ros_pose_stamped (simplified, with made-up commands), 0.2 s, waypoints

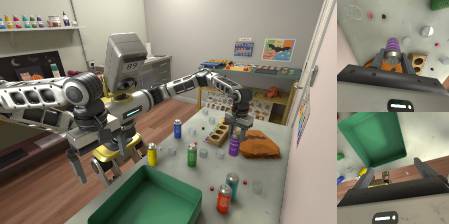R 358 -298 312, 0 0 -100, 0 -100 0, 110. L 528 247 156, 0 1 -100, -98 20 0, 44. Base. Camera 718 -447 632, -58 68 -45, 77 64 -4
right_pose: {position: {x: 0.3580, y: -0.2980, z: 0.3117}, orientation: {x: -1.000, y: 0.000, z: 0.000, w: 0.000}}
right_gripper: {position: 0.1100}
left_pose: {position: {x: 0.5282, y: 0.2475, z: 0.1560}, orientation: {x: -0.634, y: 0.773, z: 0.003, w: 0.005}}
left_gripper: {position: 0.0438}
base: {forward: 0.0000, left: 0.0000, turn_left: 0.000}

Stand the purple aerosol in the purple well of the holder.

right_pose: {position: {x: 0.3578, y: -0.2979, z: 0.3118}, orientation: {x: -1.000, y: 0.000, z: 0.000, w: 0.000}}
left_pose: {position: {x: 0.4930, y: 0.2746, z: 0.1710}, orientation: {x: -0.634, y: 0.773, z: 0.002, w: 0.000}}
left_gripper: {position: 0.0280}
